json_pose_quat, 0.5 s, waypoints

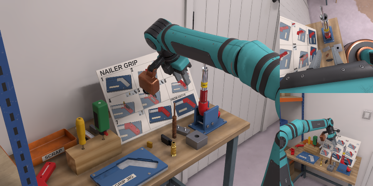R 391 370 1015, 43 -18 -88, -36 -93 1, 34. Base. Camera -683 -73 1615, 75 44 -49, 48 -87 -4
{"arm": {"position": [0.391, 0.370, 1.015], "rotation": [0.050, 0.954, -0.177, 0.236], "gripper": 0.034}, "base": [0.000, 0.000, 0.000]}

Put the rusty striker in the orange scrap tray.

{"arm": {"position": [0.318, 0.414, 0.936], "rotation": [0.079, 0.884, -0.162, 0.431]}}
